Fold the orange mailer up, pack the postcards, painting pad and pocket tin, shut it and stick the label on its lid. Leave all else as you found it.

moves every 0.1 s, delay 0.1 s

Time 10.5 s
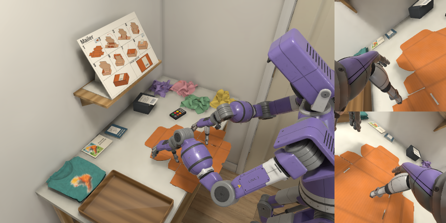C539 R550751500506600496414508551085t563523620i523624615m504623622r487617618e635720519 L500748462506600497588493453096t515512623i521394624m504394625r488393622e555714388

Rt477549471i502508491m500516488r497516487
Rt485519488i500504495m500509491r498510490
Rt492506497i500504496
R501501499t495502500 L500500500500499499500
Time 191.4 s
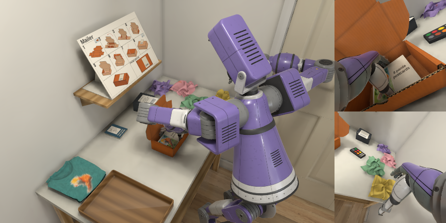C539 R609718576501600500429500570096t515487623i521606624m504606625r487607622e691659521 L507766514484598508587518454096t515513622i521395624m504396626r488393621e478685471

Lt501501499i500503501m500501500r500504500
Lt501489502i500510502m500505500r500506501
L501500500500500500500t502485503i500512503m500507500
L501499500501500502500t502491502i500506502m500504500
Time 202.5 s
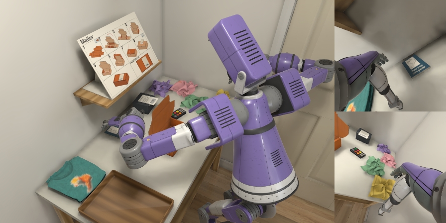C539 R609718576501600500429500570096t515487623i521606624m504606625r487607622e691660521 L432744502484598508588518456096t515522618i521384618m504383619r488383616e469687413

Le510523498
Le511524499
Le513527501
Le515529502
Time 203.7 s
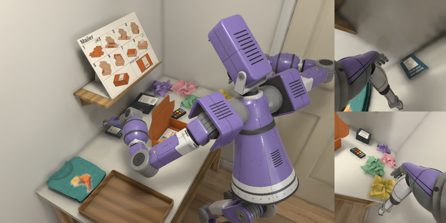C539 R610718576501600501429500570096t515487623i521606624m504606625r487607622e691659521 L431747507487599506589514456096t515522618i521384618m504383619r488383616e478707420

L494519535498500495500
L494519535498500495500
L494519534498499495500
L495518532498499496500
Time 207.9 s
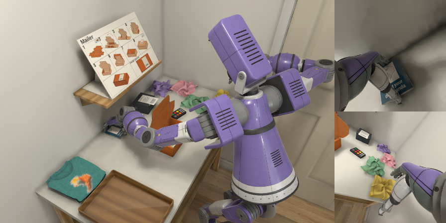C539 R610718576501600500429500570096t515487623i521606624m504606625r487607622e691659521 L425769531499600501590501457096t515513623i521392623m504392623r488393621e485711455

L519463491501500502500
L525459487501500503500e491500469
L528459485501501503500
L527462483501502503500
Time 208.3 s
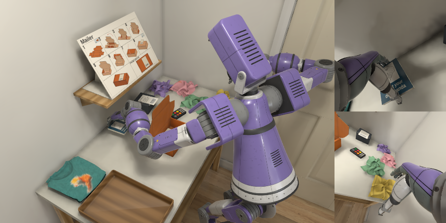C539 R609718576501600500429500570096t515487623i521606624m504606625r487607622e691659521 L434754527495600502590505457096t515513623i521392623m504392623r488393621e482712445

L522469479502505503500
L516475473502508502500
L508485467502513501500
L502492463502516501500
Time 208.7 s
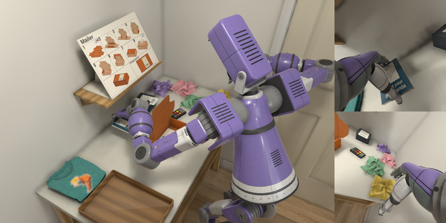C539 R610718576501600500429500570096t515487623i521606624m504606625r487607622e691659521 L442743517491599506586510450096t515513623i521392623m504392623r488393621e479710430

L499496461502518501500
L498497460502519501500t498470504m501506501e492458442
L497498459502519502500e492445446
L496498459502518502500e490424455
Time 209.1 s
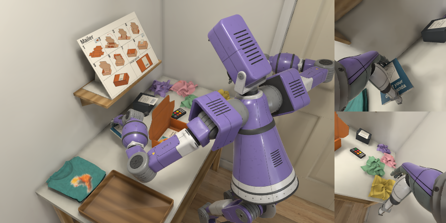C539 R609718576500600500429500570096t515487623i521606624m504606625r487607622e691659521 L441741501491599511570514430096t515513623i521392623m504392623r488393621e476699407

L496497466502516502500e485403477
L498496474502514501500e487397506
L500498474501515500500e494419512
L499499466501516500500
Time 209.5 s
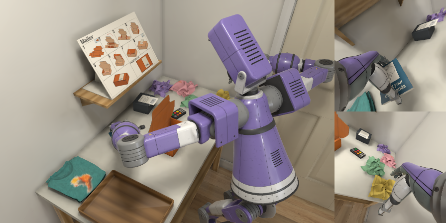C539 R609718576501600501429500570096t515487623i521606624m504606625r487607622e691659521 L440740488491598516552518416096t514513623i521392623m504392624r488393621e471663397

L499498460501517501500
L505499460501517501500
L513501464501517500500t500470504i499518504m500506501r500509502
L525502471500516500500
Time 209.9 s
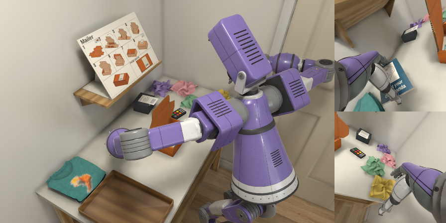C539 R609718576501600501429500570096t515487623i521606624m504606625r487607622e691659521 L441740473494598520530521407096t514513623i521392623m504392624r488393621e475650392

L536502475500515500500
L545502479500515500500
L550502481500515500500
L551502483500514499500
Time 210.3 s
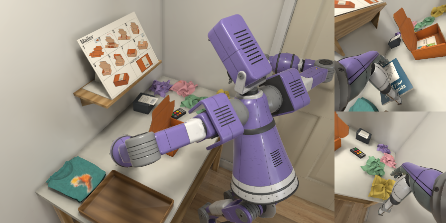C539 R609718576501600500429500570096t515487623i521606624m504606625r487607622e691659521 L457740463497598521508521403096t515513622i521393623m504393624r488393621e481647383

L550502486499513499500
L548501493499513500500
L543501504499512500500
L538502520498510500500
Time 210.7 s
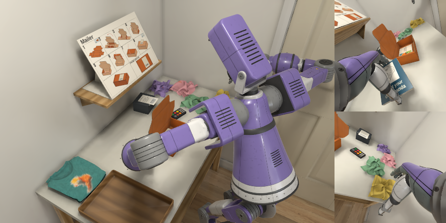C539 R610718576501600501429500570096t515487623i521606624m504606625r487607622e691659521 L477741458501598521490521403096t515513622i521393623m504393624r488393621e486644379

L530502531497508500500
L523501533497507500500
L519500531498506500500
L516500529498505500500
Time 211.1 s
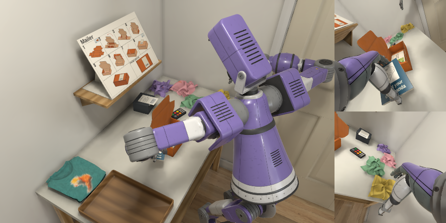C539 R609718576501600501429500570096t515487623i521606624m504606625r487607622e691659521 L489742470503599517478517404096t515513622i521393623m504393624r488393621e479645386

L515500529498504501500
L514500528498504501500
L514500528499504500500
L515500529499504500500
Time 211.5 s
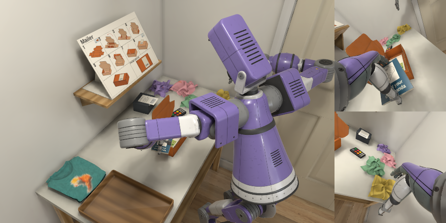C539 R609718576501600501429500570096t515487623i521606624m504606625r487607622e691659521 L496742481503599513472513405096t515513622i521393623m504393624r488393621e472646400

L516500532499505501500
L517500534498505501500
L519501538498506501500e491498553
L522501543498507501500e496496563
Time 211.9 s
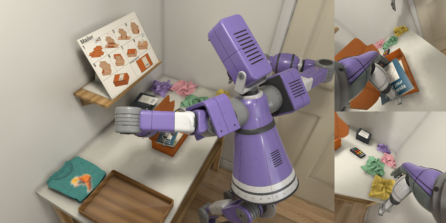C539 R609718576501600501429500570096t515487623i521606624m504606625r487607622e691659521 L502742495503600509466510406096t515513622i521393623m504393624r488393621e466647416

L520505543497506501500e500498562
L513514536496504501500e504504557
L505523525497503501500e504511543
L499531515497502502500e502520528
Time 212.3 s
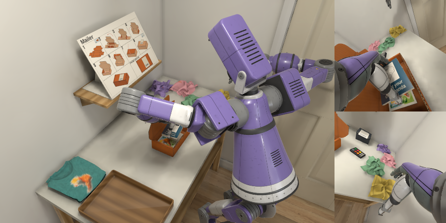C539 R610718576501600501429500570096t515487623i521606624m504606625r487607622e691659521 L509746510502600503459504409096t515513622i521393623m504393624r488393621e466646442

L496535507e499529515
L497533503e498531506
L498531500500500500500
L499526499t501470505m499506501
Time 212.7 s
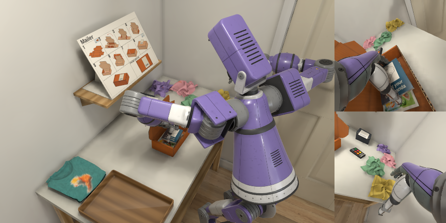C539 R609718576501600501429500570096t515487623i521606624m504606625r487607622e691659521 L509761513500600501458501409096t515513622i521393623m504393624r488393621e467656451

L499516500
hold
hold
hold
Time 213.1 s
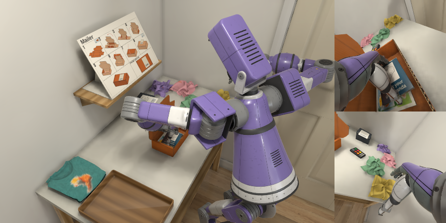C539 R609718576501600501429500570096t515487623i521606624m504606625r487607622e691659521 L508766513500600501458501409096t516514622i521393623m503393624r488394621e466663452

L500501500t499476505i500514504m500504501r501506502
Lt499491503i500505502m500501501r500502501
Lt500501500i500500499m500499500r500499500
Li500499499m500499499r500499500
Lt500501499i500498498m500498498r500498499
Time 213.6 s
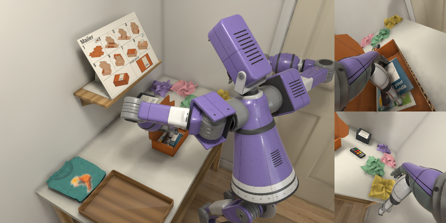C539 R609718576501600501429500570096t515487623i521606624m504606625r487607622e691659521 L508766513500600501458501409096t516516621i521392623m503392624r488393621e466664451

Lt500502499i500498499m500497498r500497499
Lt500504498i500496498m500496498r500496498
Lt500504497i500497499m500498499r500495497
Lt500502498i500498499m500498500r500495497
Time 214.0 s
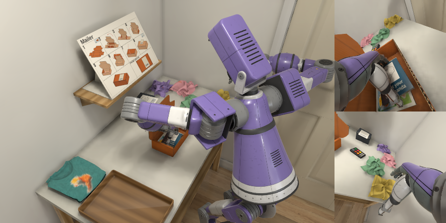C539 R609718576501600500429500570096t515487623i521606624m504606625r487607622e691659521 L508767513500600501458501409096t516519620i521388621m503388621r487389620e466664451

Lt499500499r500497498
Lm501499500
Lm501499500
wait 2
Rt500510501i500495501m500495500r500495500 L501479499t500497502i500501501m500501500r500504502
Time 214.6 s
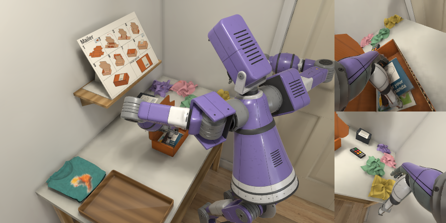C539 R609718576501600500429500570096t515487623i521606624m504606625r487607622e691659521 L508767513500600501458501409096t515520619i521387620m504386621r487385617e466664451

R498501500t500510502i500490501m500489500r500489500 L502461498t500493502i500504501m500503500
R489503499500502500500t500509501i500487501m500488500r500489500 L502459497501498500500t500499501i500502501m500503501r500501501
R478506498500504500500t500506500i500495500m500495500r500491500 L502469495501497500500t500496501i500503501m500501500r500501501
R464508498500506500500t500505500i500496500m500495500r500496500 L501480492501496499500t500487503i500508503m500503501
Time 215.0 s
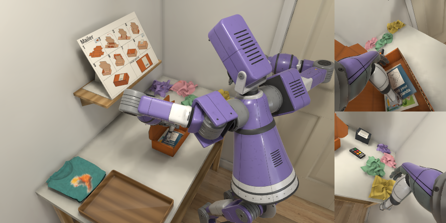C539 R607719576501600500430500571081t515498624i521593626m504595625r487595622e690661523 L509753512500600502460502409096t515516620i521390621m504389622r487388619e466653449

R455510498500508500500t500504500m500498500r500498500 L500487491502495499500t500501500i500499500m500499500
R451512497500509500500t500513501i500492500m500494500 L499491490502495499500t500494502i500502501m500502501
R450512497501509501500t500501500i500499500m500499500 L500492490503495499500t500507498i500496499m500500501
R451512497501509500500i500502500 L500492490503495499500m500500501
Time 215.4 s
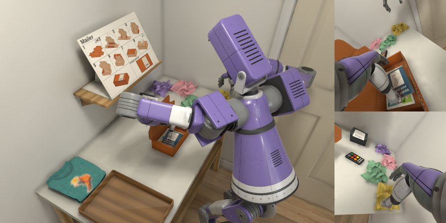C539 R588723575500600500439500579066t515508625i521588626m504590625r487592622e678677534 L509748508501600505466505406096t515510623i521393623m504390623r487389620e465650441

R451512496501509500500 L501491490502494499500
R450511497501509500500t500497500e447528520 L500491490502494499500
R452512497500508500500 L500492490503495499500t500501500
R452512497500508500500 L500492490503495500500
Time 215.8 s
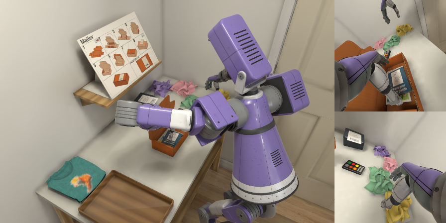C539 R568728574500600500449500586074t515503625i521591626m504591625r487592622e657692544 L509744504502600509474509404096t515516621i521390622m504390623r487389620e464652432

R451512496501508501500 L501492490502495500500
R452512497501508501500 L501491490502495499500
R455511497501508500500 L501492490502495499500
R471507497500505500500 L500495494502497499500
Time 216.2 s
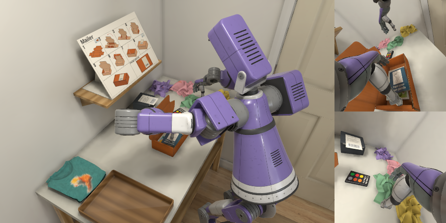C539 R548733573500600500460500592074t515502625i521591626m504591625r487592622e635700547 L510740500502599513481513403096t515516621i521390622m504390623r487389620e464654423

hold
R500501501 L501500500500500500500
hold
L500500500
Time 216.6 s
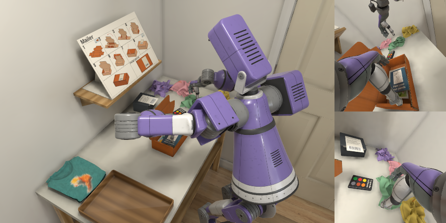C539 R543734572500600500463499593074t515502625i521591626m504591625r487592622e626702547 L510739499502599514483514402096t515516621i521390622m504390623r487389620e465655419

B500500501
B499496507
B497490518
B494482531
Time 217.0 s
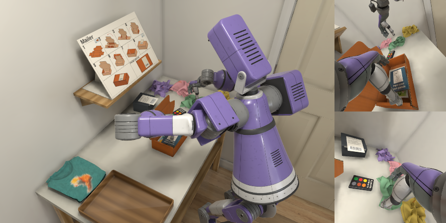C539 R541734572500600501462499592074t515502625i521591626m504591625r487592622e626702548 L509740498502599514484514402096t515516621i521390622m504390623r487389620e465655418

B492475542
B491470551
B490467558
B490466560
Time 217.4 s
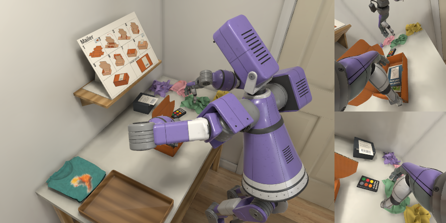C539 R536734567499600500450499587074t515502625i521591626m504591625r487592622e624702553 L514739490500599514497514401096t515516621i521390622m504390623r487389620e478655406

B490465560
B491467557
B492472550
B493476542
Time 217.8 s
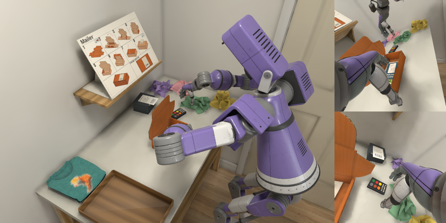C539 R530734561499600500436499577074t515502625i521591626m504591625r487592622e618702562 L521739481498599514514514402096t515516621i521390622m504390623r487389620e500655392

B494483531
B496490518
hold
R498500499
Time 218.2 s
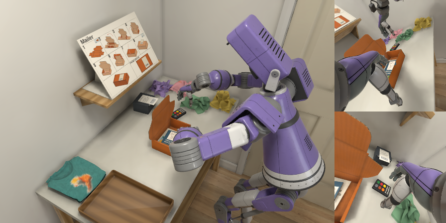C539 R528734557499600500430499572074t515502625i521591626m504591625r487592622e615702566 L525739477497599514521514403096t515516621i521390622m504390623r487389620e514655385

hold
hold
hold
hold
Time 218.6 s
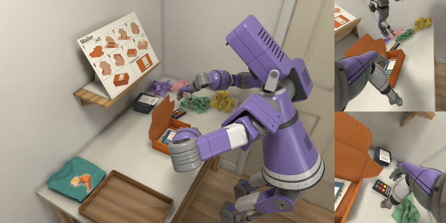C539 R527734557499600500430499572074t515502625i521591626m504591625r487592622e615702565 L525739477497599514521514403096t515516621i521390622m504390623r487389620e514655385

hold
R497509504 L487499495500493500500t500499501i500503502m500503501r500502501
R495518509 L474498490499486499500t500493503i500508503m500508502r500508502
R493523510 L468498487498483499500t500489504i500513503m500512502r500512502
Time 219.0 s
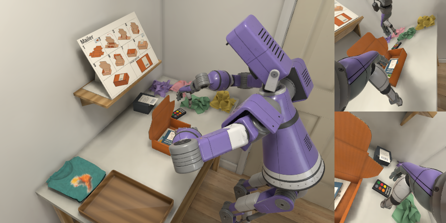C539 R527737558499600500430500572074t515502625i521591626m504591625r487592622e615702565 L521739475496599513527514405096t515516621i521392623m504391624r488391620e514655384

R493522511 L468497487498483499500t500489503i500511502m500510501r500510501
R493522511500501500500 L469497487499483499500t500492501i500508500m500511500r500511500
R494522511 L468497487499482500500i500510500m500512500r500512500
R494522510 L468498487498482500500t500494500i500511500m500512500r500511500
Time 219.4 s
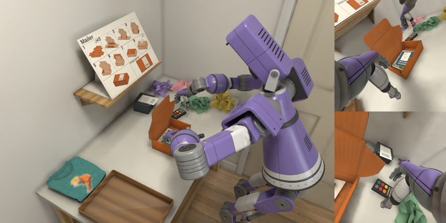C539 R524746563500600500431500572074t515502625i521591626m504591625r487592622e615705564 L508738470495599510550511414082t515503625i521406625m504406625r488406622e518656379

R493522510 L468497488498483500500t500490500i501505500m500505500r500505500
R493522511 L468497488499483499500t500495500i501500500m499500500r500503500
R494520510 L470497488499484500500t500494500i500504500m500503500
R496513506 L481498492499490500500t500500499i500502500m500502500
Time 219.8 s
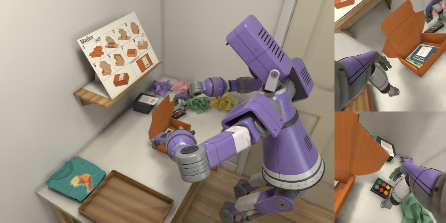C539 R521755567500600500431500572074t515502625i521591626m504591625r487592622e614707561 L495737465494600507570509429067t515495625i521413625m504413625r488414622e519656377

R499505502 Lt500497500
L499500500t500495500i500503500m500502500
R501499500501501500500 Lt501484499i500509499m500505499
R500500500e499497502 Lt500499500i500499500m500499500
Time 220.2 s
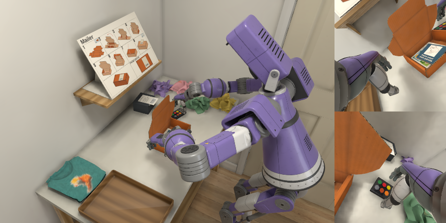C539 R520757568500600500431500572074t515502625i521591626m504591625r487592622e613708561 L491737463494600506574509433058t515490625i521418625m504417625r488415622e519656377

Lm500498500
hold
R500501500
R498509502
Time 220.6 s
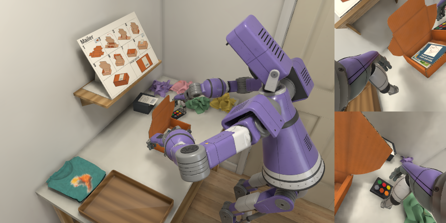C539 R520757568500600501431499573074t515502625i521591626m504591625r487592622e613707561 L491737463494600506574509433059t515490625i521416626m504416625r488415622e519656377

R496518504
R497521503
R498518502
R499516500
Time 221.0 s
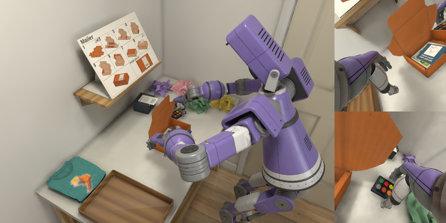C539 R519764569500600501431499573074t515502625i521591626m504591625r487592622e612709559 L491737463494600506574509433060t515490625i521416626m504416625r488415622e519656377

R500514500
hold
R500503500
hold
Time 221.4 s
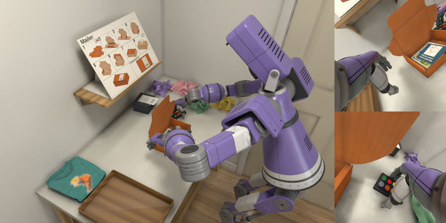C539 R519769569500600501431499573074t515502625i521591626m504591625r487592622e611711558 L491737463494600506574509433060t515490625i521416626m504416625r488415622e519656377

hold
Rt500502500i500498500m500497500r500498500
Rt500507500i500493500m500491500r500493500
Rt500511500i500489500m500488500r500489500
R500501501t500511500i500489500m500488500r500489500
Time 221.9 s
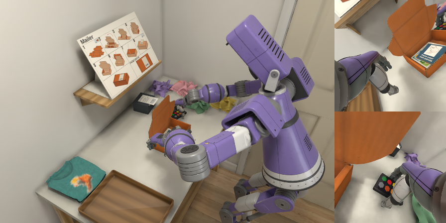C539 R519769569500600501431499573066t515506625i521586626m504586625r487588622e611711557 L491737463494600506574509433060t515490625i521416626m504416625r488415622e519656377

R500501501t500510500i500490500m500495500r500489500
R500501500500501500500t500503500i500499500m500499500r500495500
R500501500t500515499i500494499m500497499r500498499
Rt501527496i499489498m500494498r500497499
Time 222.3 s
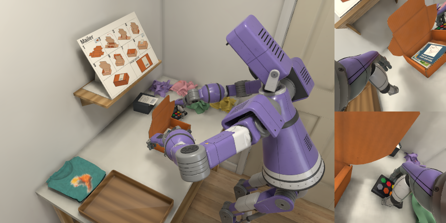C539 R519769570500600501432499573057t515508625i521580626m504580625r487579622e611711557 L491737463494600506574509433060t515490625i521416626m504416625r488415622e519656377

Rt501531495i499486498m500493499
Rt501531494i500484497m500490498
Rt501531494i500483497
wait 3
R502487498
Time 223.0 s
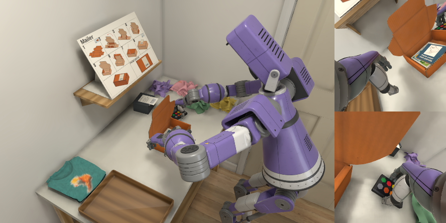C539 R519769570500600500432500573054t516510625i521580625m504579625r487579622e611711557 L491737463494600506574509433060t515490625i521416626m504416625r488415622e519656377

R505473494500499501500
R512465487501496501500e515490514
R519466479501492501500
R524465474501490501500
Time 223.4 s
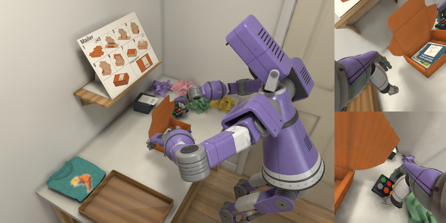C539 R521760567499600501430498572054t516510625i521580625m504579625r487579622e615709561 L491737463494600506574509433060t515490625i521416626m504416625r488415622e519656377

R524467471501489501500
R518472467501490501500
R509479465500491500500
R496487461500493499500t500530494r501496499e485500495
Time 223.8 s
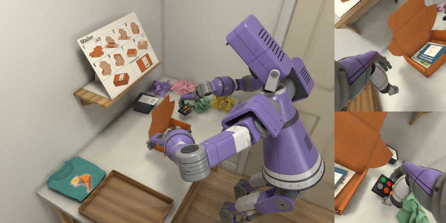C539 R531746555496600503421495561054t516510625i521580625m504579625r487579622e623706565 L491737463494600506574509433060t515490625i521416626m504416625r488415622e519656377

R484493458499495499500e471503489
R476498456499497499500e464506482
R473501455499497499500e461507477
R471500454499497499500e461505474
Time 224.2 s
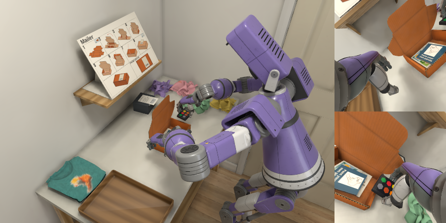C539 R526743538497600502416496555054t516510624i521580625m504579625r488579621e613708561 L491737463494600506574509433060t515490625i521416626m504416625r488415622e519656377

R472502456500497499500e463504472
R474503458500497499500e467503472
R477508464499498499500e473503474
R483517476499498500500e484505480
